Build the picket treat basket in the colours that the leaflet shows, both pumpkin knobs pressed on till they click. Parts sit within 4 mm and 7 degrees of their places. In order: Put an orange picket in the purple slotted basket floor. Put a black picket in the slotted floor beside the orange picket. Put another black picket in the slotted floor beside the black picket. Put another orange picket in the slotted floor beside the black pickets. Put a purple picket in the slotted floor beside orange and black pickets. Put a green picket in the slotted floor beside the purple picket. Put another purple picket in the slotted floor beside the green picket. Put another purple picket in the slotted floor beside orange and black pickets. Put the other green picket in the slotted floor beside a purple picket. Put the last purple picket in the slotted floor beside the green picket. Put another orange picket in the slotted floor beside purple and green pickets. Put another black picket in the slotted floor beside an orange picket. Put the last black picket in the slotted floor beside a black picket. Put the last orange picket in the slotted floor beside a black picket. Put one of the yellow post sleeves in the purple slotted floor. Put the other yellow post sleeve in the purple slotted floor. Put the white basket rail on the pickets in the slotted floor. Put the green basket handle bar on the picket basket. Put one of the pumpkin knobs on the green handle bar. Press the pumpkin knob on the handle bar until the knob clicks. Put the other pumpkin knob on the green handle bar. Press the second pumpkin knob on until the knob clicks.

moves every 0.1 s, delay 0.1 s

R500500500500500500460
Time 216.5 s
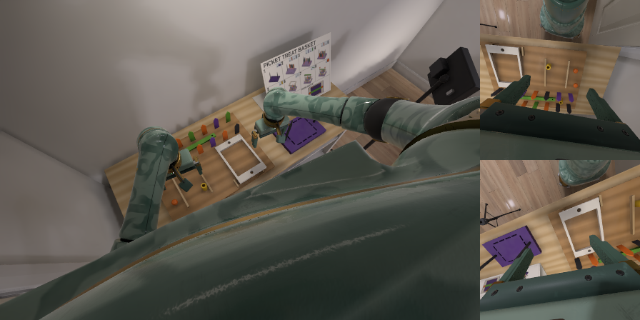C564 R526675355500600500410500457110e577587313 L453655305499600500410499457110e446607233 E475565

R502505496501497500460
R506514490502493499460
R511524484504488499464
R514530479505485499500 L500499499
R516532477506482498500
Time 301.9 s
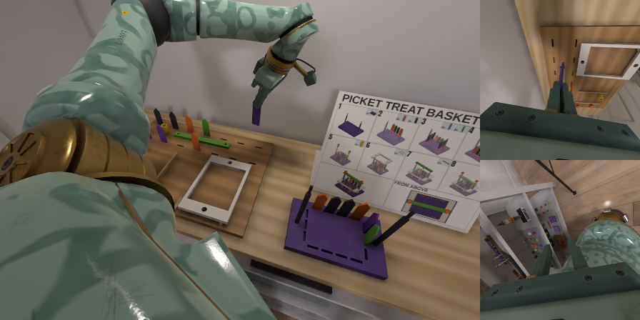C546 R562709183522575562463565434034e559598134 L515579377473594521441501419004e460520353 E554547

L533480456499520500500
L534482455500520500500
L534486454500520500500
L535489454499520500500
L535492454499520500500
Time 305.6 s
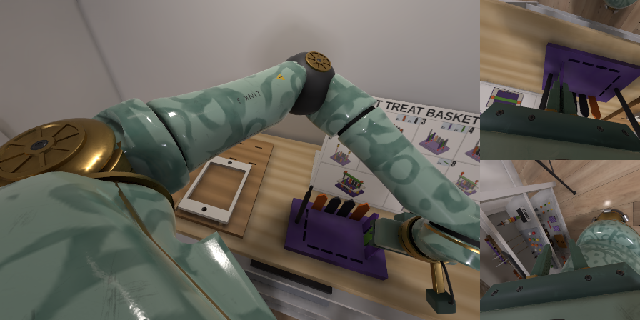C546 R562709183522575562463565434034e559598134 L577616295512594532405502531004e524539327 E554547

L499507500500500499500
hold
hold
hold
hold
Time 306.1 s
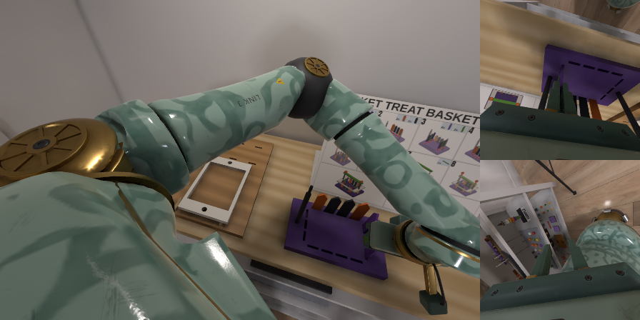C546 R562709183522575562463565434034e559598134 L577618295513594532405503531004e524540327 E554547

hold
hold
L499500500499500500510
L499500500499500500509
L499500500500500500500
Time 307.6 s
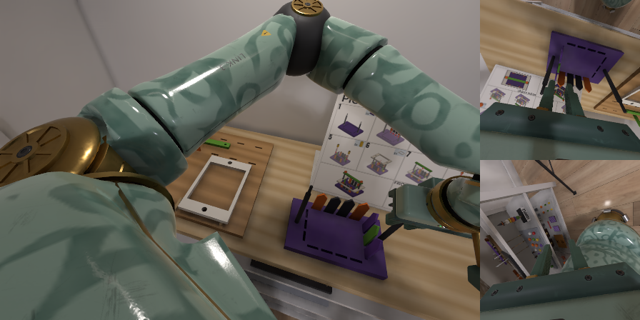C546 R562710184522575562463565434034e559598135 L573587298513594532404504528020e517521332 E554547

L458489530497487499500e461493531
L453497533497486499500e456499532
L451501533497486499500e452505531
L451502534497486500500
L452501534497485500500
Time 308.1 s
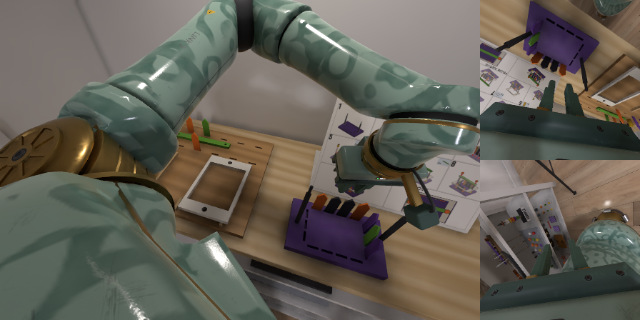C546 R562709183522575562463565434034e559598135 L550585314508596528400507504020e494521347 E554547

L452501533497485499500
L451502533497485499500
L451503534497485500500
L452504534497486500500
L452505533497486499500
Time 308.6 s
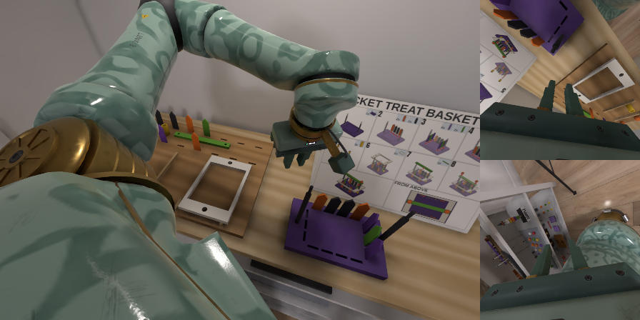C546 R562709183522575562463565434034e559598134 L525585331503597524403509478020e461525354 E554547

L452506533497485499500
L452507533497485499500
L453508533497486500500
L453508533497486500500
L452509532497486500500
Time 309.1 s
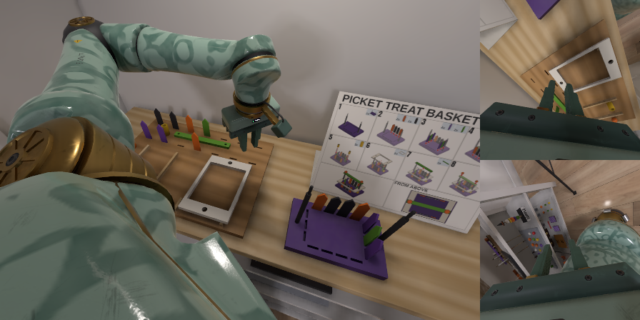C546 R562709183522575562463565434034e559598134 L501589348501598518411509454020e429535348 E554547

L451510532497486499500
L452510533497486499500
L452510533497486500500e468518473
L453510533497486500500
L453510533498486500500
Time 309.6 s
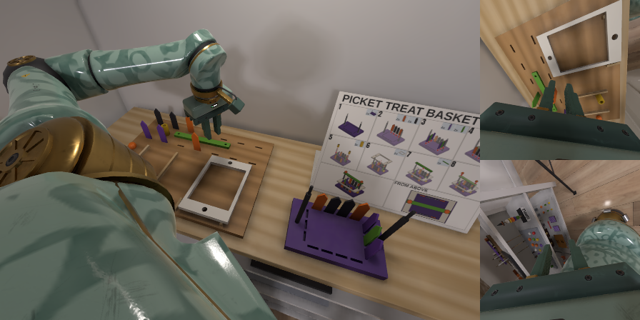C546 R562710183522575562463565434034e559598135 L477594365499599511426507434020e409545334 E554547

L452510534498485500500
L452509534497485500500e487506485
L452509533497486499500e492508489
L452510533498486499500e494505492
L452510533498486500500e497501496
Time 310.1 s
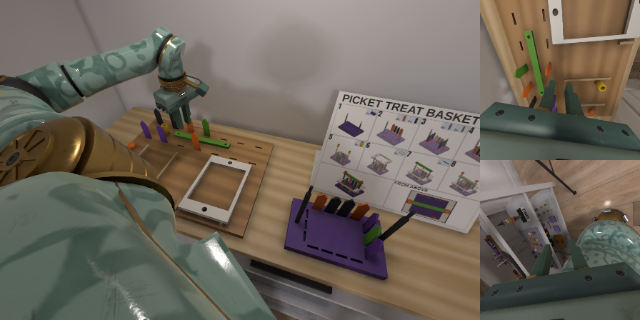C546 R562709183522575562463565434034e559598134 L452598382500600506445505417020e403548326 E554547

L452509533497486500500e501500501
L453509534497486500500e505498506
L458512530498487500500e507498509
L466515524499490500500e507500508
L477516516499493501500
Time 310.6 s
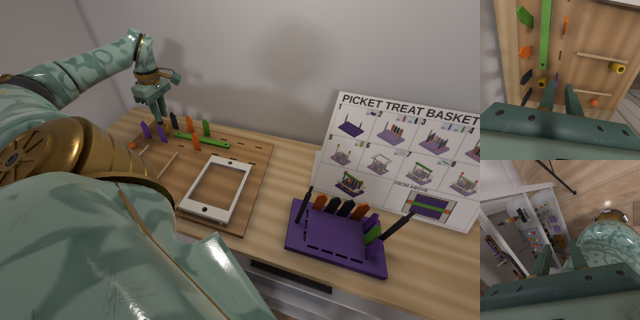C546 R562709183522575562463565434034e559598134 L431604397501600500465501406020e405548329 E554547

L487514509
L494511504
L497508501
L499504500
hold
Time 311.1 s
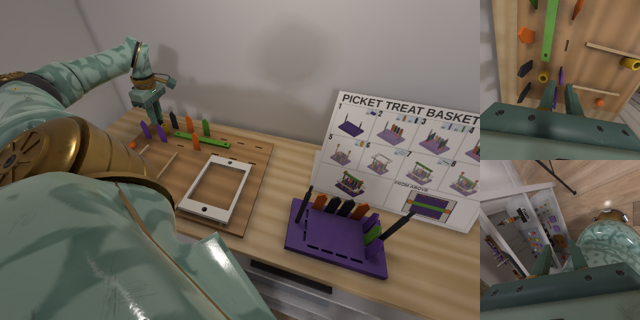C546 R562709183522575562463565434034e559598134 L427609400500600500467500405020e407548331 E554547

hold
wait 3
L499509499
L498518498
L498521499500499500500
L499518499
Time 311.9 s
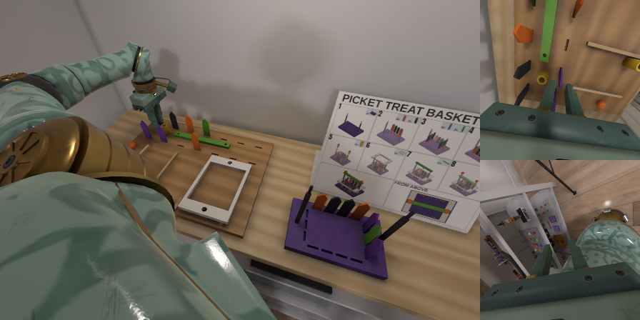C546 R562709183522575562463565434034e559598134 L427614399500600500468500405020e407549331 E554547

L500511499
hold
hold
L500499500501500500480
hold
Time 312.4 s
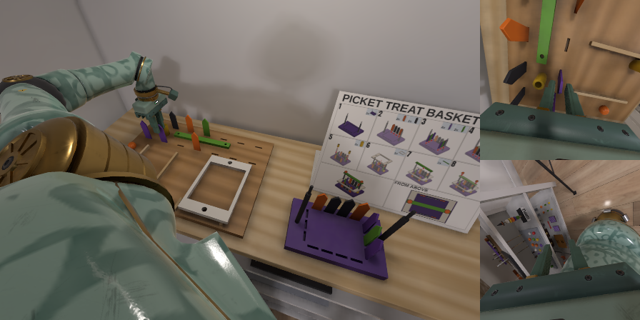C546 R562709183522575562463565434034e559598134 L427618399500600500468500405020e407550331 E554547

hold
L499500500
L499498500
L500489500e499501499
L500478500e498497499
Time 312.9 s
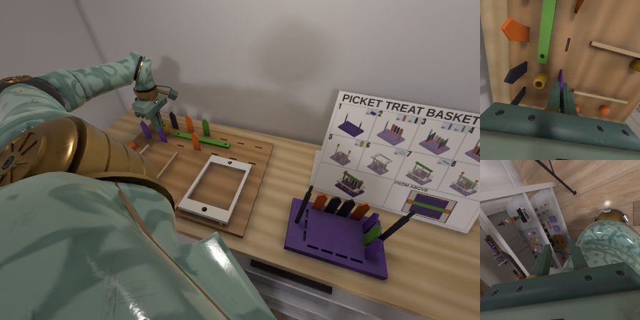C546 R562709183522575562463565434034e559598134 L427616399500600500468500405004e407550330 E554547

L500464500e497494498
L502454499499501500500e498489500
L508449495499503500500e498489500
L516450490499506500500
L528460482500510500500
